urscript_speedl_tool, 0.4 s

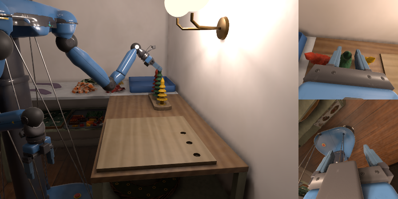R -439 513 721, 0 100 0, -31 0 -95, 94. L 78 217 1483, 77 64 1, 1 0 -100, 42. Base. Camera 1276, 0 29 96, 100 -1 0

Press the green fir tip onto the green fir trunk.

speedl(in_tool([0.000, 0.000, 0.000, 0.00, 0.00, 0.00]), a=5) # right
rq_move(0) # right
speedl(in_tool([-0.012, 0.001, -0.049, 0.00, 0.00, 0.00]), a=5) # left
rq_move(140) # left
set_base([0.000, 0.000, 0.000])
